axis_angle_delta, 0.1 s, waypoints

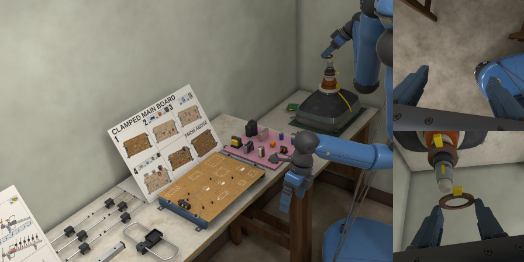R 226 -626 358, 61 -24 -75, 37 93 0, 51. L 362 302 226, 19 5 -98, -46 -88 -14, 94. Base. Camera 321 1402 1174, 25 -82 -51, -97 -21 -12

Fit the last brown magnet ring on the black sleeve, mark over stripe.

right position: -1.0 -0.6 -0.2; rotation: 0.00 0.03 1.00 3.9; gripper: 4.2
left position: 0.0 0.0 0.0; rotation: 0.46 0.09 -0.88 0.8
base: 0.1 0.0 0.0
